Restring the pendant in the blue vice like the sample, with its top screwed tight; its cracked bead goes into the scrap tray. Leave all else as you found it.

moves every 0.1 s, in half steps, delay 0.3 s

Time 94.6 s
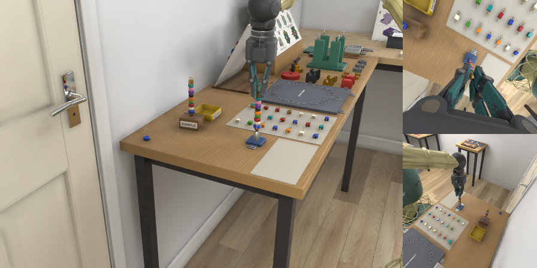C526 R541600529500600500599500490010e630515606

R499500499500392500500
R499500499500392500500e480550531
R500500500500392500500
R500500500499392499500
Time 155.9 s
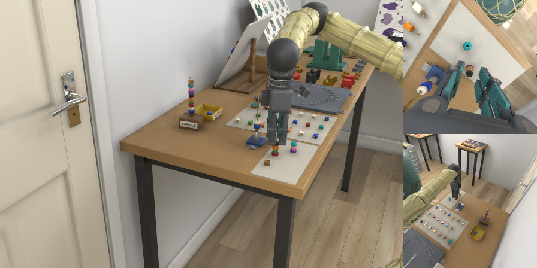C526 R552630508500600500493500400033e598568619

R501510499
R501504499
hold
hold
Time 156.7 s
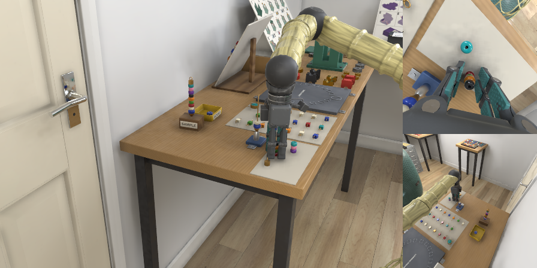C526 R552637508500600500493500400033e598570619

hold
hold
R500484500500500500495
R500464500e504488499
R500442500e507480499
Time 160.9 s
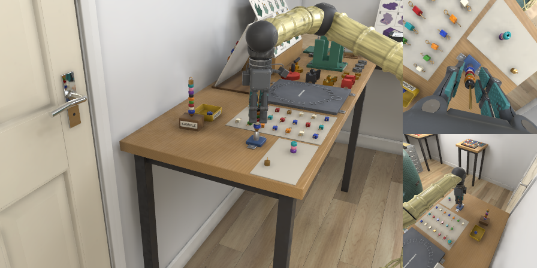C526 R541619529500600500493500400033e609568629

R511444498
R529456496
R544474493
R557494486
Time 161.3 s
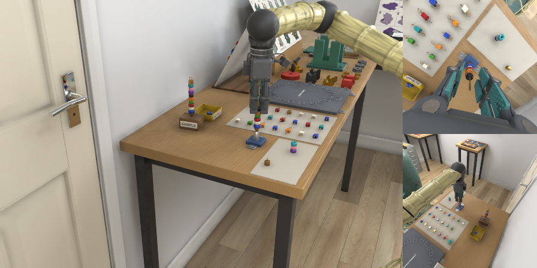C526 R542609529500600500493500400033e610565628

R561512475
R559532458
R556546442
R546556440
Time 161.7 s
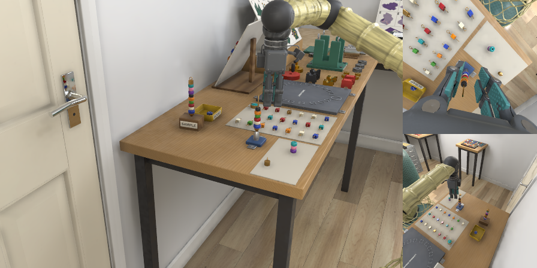C526 R554607526500600500493500400033e614563630

R537560448e468516483
R523554466e475518487
R511542482e486514494
R505522493
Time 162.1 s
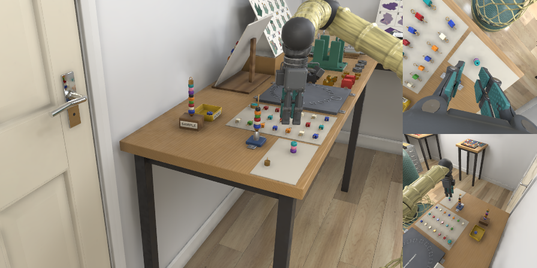C526 R565618514500600500493500400033e608564626

hold
R500500500
hold
hold
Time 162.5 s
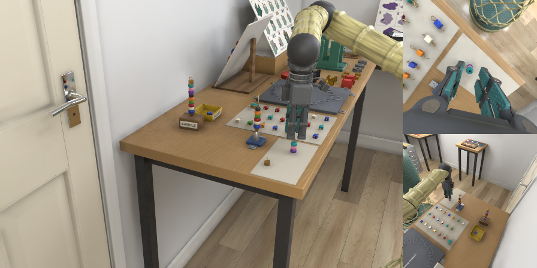C526 R566624512500600500493500400033e607566626

R500514500
R500528500
R500540500
R501546499
R501540499
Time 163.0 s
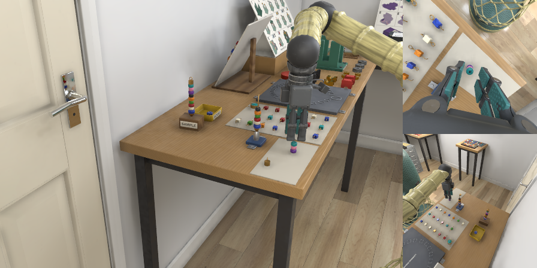C526 R566627512500600500493500400033e606567626

R500528500
R500516500
R500508500
R500504500
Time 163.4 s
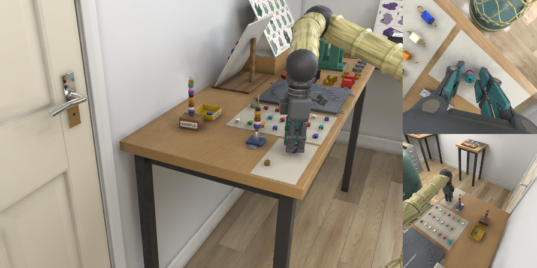C526 R566636512500600500493500400033e605570626

hold
hold
R500500497500500500476
hold
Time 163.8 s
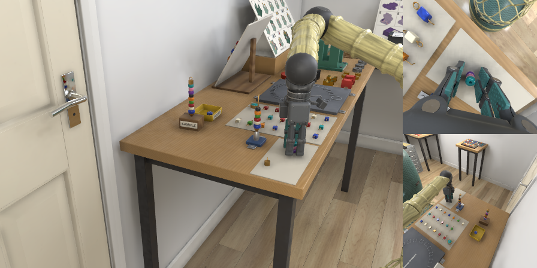C526 R566637512500600500493500400033e605571626

hold
hold
hold
hold
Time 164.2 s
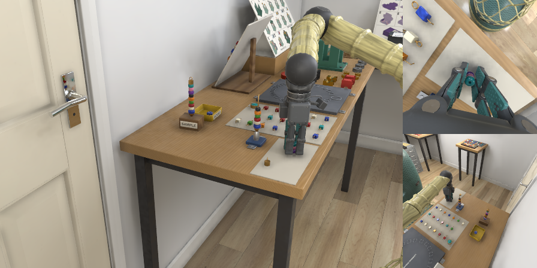C526 R566637512500600500493500400013e605571626

R500500500501500501496
hold
hold
hold
hold
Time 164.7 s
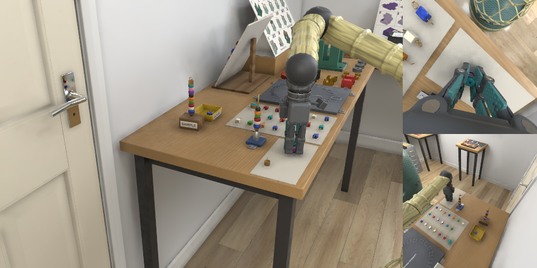C526 R566637512500600500493500400013e605571626

R500480500
R500456500
R496432501e508478501
R491416505
R479406513
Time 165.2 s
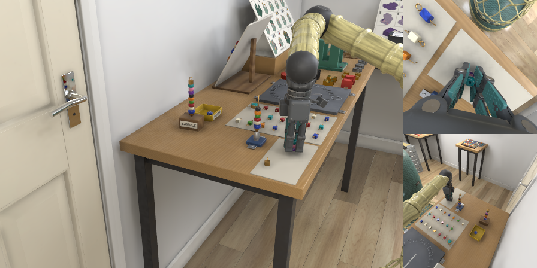C526 R566633512500600500493500400013e606568626

R469400519
R456406529
R445418538
R438430542500500500500e504492499
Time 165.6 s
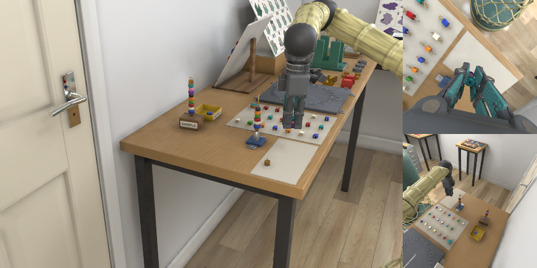C526 R562612515500600500493500400013e609561626

R437444543
R444464539
R454482530
R471504518
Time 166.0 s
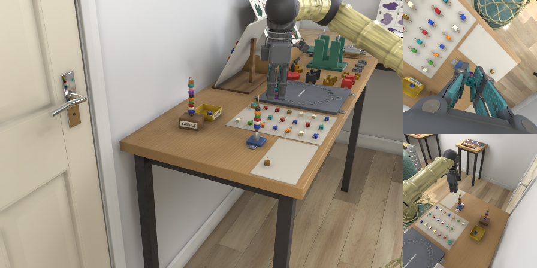C526 R549596524500600499493499400013e611559626

R484520509
R494522505
R499516501
R500514497
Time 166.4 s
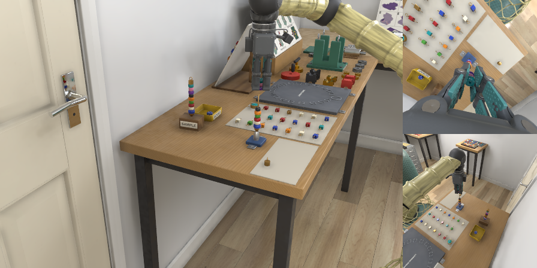C526 R541596529500600500493500400013e610559626

R500514497
hold
hold
hold
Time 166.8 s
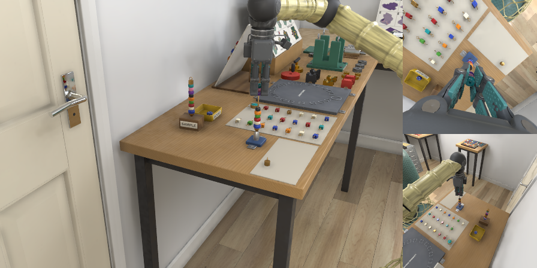C526 R541600529500600500493500400013e610561626

hold
R500514500
R500530500
R500534500
R501530499
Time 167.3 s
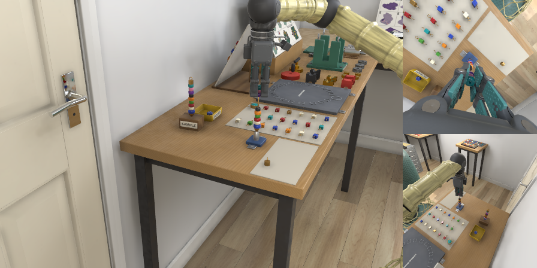C526 R541600529500600500493500400013e610561626

R501522499
R500514500500500500521
hold
hold
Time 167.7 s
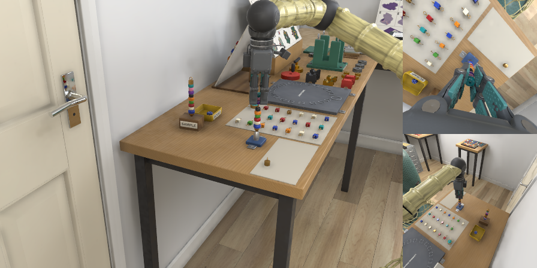C526 R541607529500600500493500400013e610564627

hold
hold
hold
R501480499
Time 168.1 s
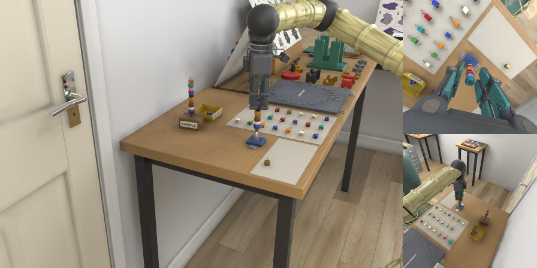C526 R541608529500600500493500400034e610564627

R500460497
R502450490
R503450479e488482484
R502460460
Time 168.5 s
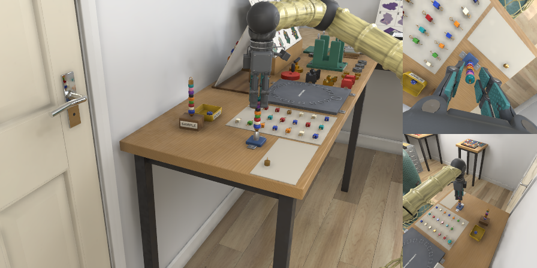C526 R541604529500600500493500400034e610562627

R505478442
R506496422
R508512410
R507534411
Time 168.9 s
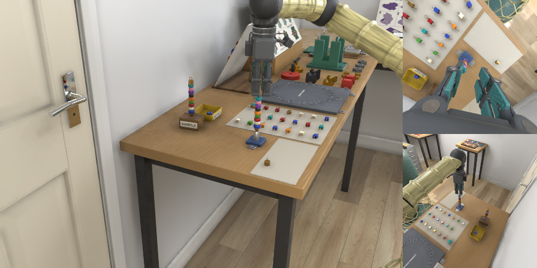C526 R542596521500600500493500400034e606557621

R506550420
R505566437
R504578451
R503586468e471536486
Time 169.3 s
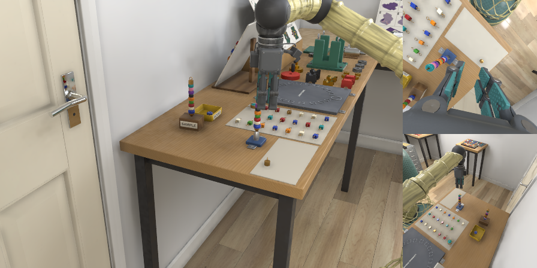C526 R544602502500600500493500400034e596554610

R502584482e478538493
R501566492e486532499
R502544496
R501522499
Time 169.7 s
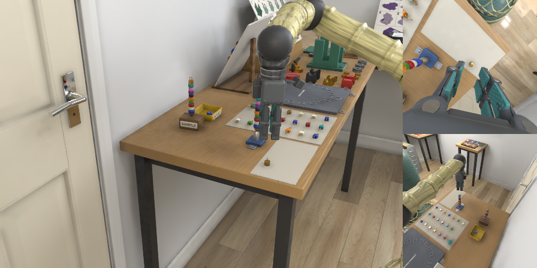C526 R544621494500600500493500400034e589561606

hold
R500500500
R500500500
hold
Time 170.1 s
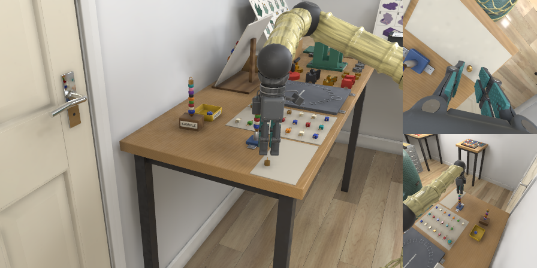C526 R545627494500600500493500400034e588564606

hold
R500516500
R500536500
R500544500
R501538499
R501526499
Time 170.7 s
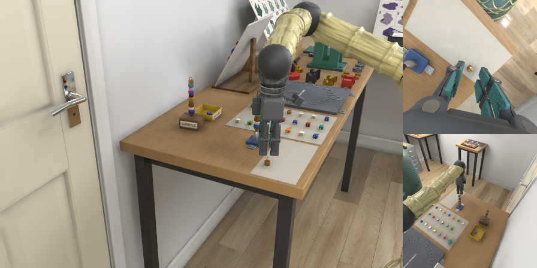C526 R545629494500600500493500400034e588565606

R500514500
R500506500
hold
R500500500500500500466
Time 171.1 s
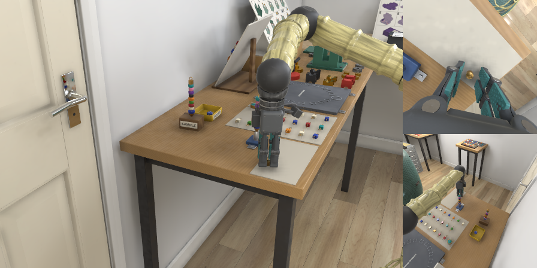C526 R545637494500600500493500400034e587568606

hold
hold
hold
hold
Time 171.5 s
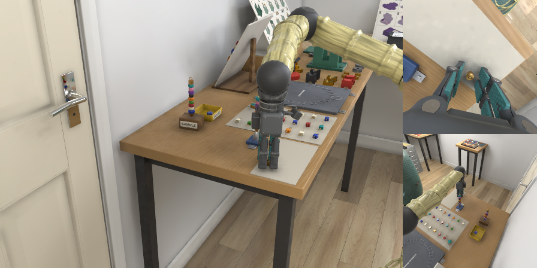C526 R545637494500600500493500400022e587568606

hold
R501478499500498500500
R501456501500496500500
R498432513500490500500
R497418527500484500500e523478517
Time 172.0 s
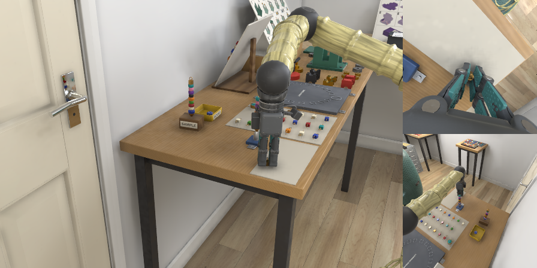C526 R545637494500600500493500400011e587567607

R497414542500480500500e531480526
R497418554501478499500e536482532
R495422563501474499500
R493428570501474499500
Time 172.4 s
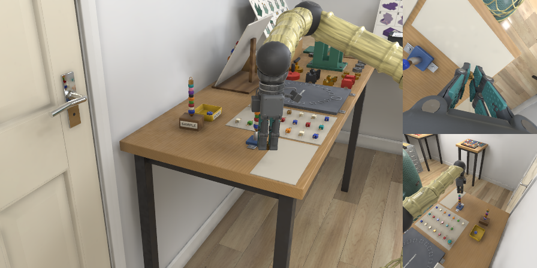C526 R544621498500600499503499400011e593562611

R493432576500474500500
R494440578501476501500
R494454569503482500500
R495468555501488499500
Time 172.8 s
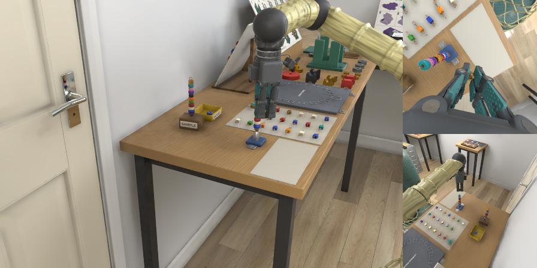C526 R543604513500600499522499402011e602560619

R497492535501492499500
R497510521
R498516507
R500514500
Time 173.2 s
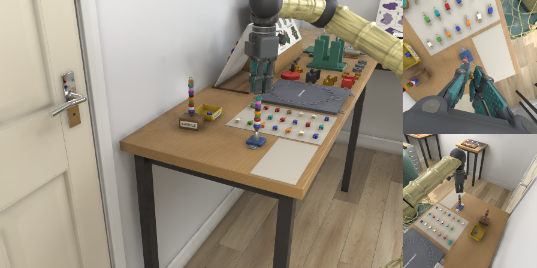C526 R541595527500600500534499406011e609561625

R501512499
R501512499
hold
hold
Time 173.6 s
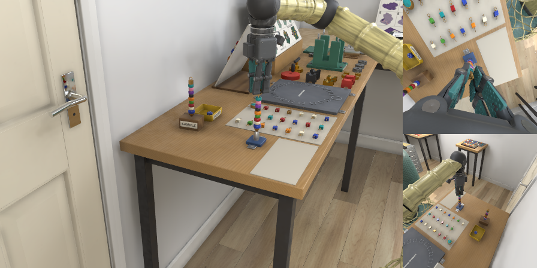C526 R541598529500600500535500406011e609562626

R500500500
hold
R500500500500504500500
R500500500500528500500e501500501
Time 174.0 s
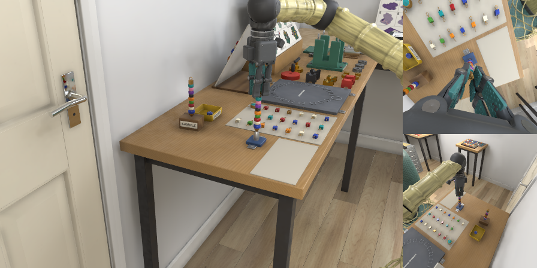C526 R541600529500600500535500406011e609562626

R500500500500556500500
R500500500500580500500
R500500500500596500500
R500500500500602500500e509482498
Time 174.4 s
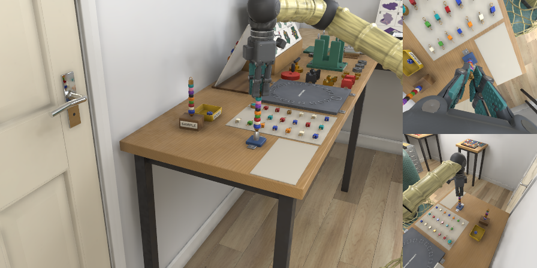C526 R541600529500600500514500401011e610562626

R501500499501604501500
R501500499501604501500
R500500500500602500500
R500500500500602500500e509480498
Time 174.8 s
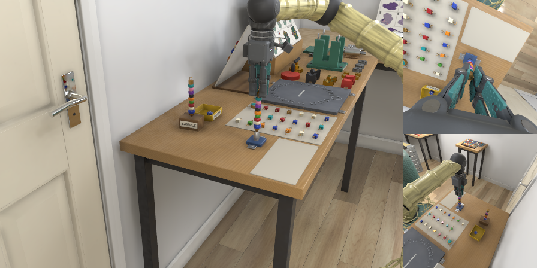C526 R541600529500600500441500419011e612557626

R500500500500602500500
R500500500500602500500
R501500499500604500500
R501500499500604500500
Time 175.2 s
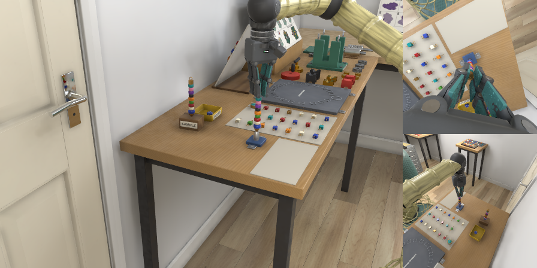C526 R541600529500600500401500484011e614552625

R500500500500602500500e510476494
R500500500501602501500
R501500499501602501500
R501498499500602500500
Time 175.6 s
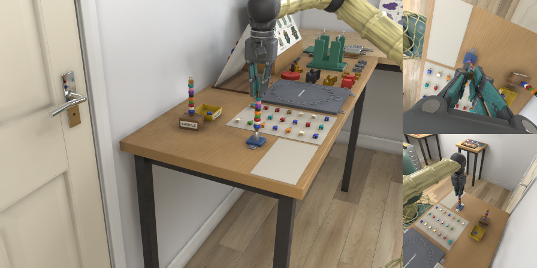C526 R541600529500600500419500559011e616545623

R501498499500602500500e512472489
R501498499500602500500
R500498500500604500500
R501498499500606500500
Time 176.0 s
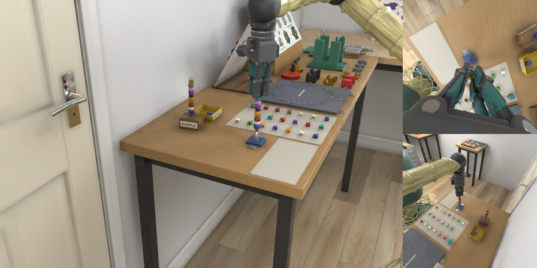C526 R541600529500600500485500599011e619539621

R501498499500608500500e517466483
R501498499500608500500
R501498499500606500500
R501498499500606500500
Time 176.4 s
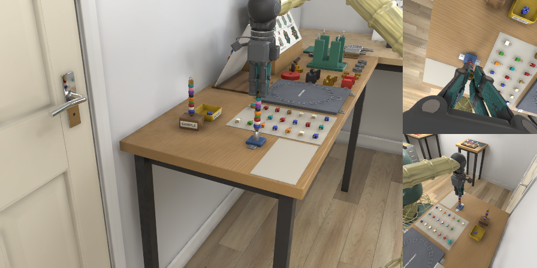C526 R541600529500600500561500579011e623531617

R501498499500608500500e519456473
R501498499500608500500
R501498499500602500514
R501498499500576500500
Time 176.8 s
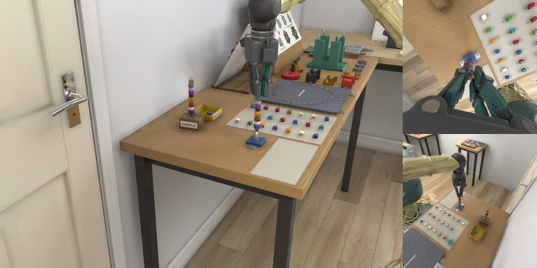C526 R541600529500600500600500509011e627522612

R500496500500546500500e507482483
R499498501500522500500
R500500500
hold
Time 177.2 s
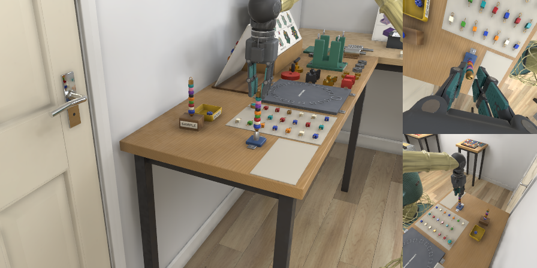C526 R541600529500600500588500452025e630514606

hold
hold
hold
R500500497501470501500
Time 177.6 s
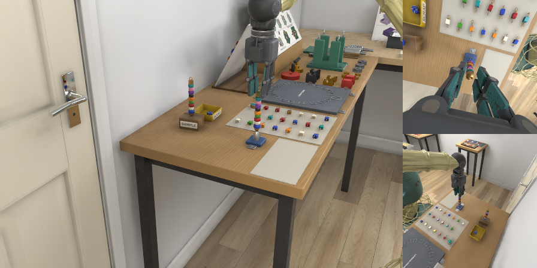C526 R541600529500600500586500450025e630514606

R500500497503440500500
R500500500501416499500
R500500500500400500500e479550537
R500502500500394500500
R500502500500394500500
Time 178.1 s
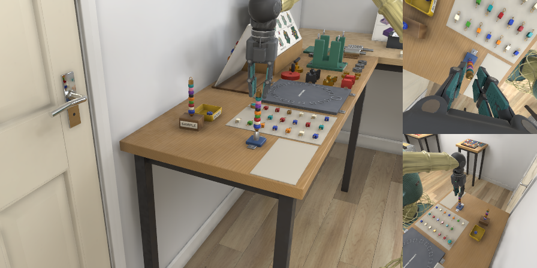C526 R541600529500600500599500488025e628519609

R499500499500392500500
R500500497501392499500
R500500500501394499500e480542520
R500500500500394500500
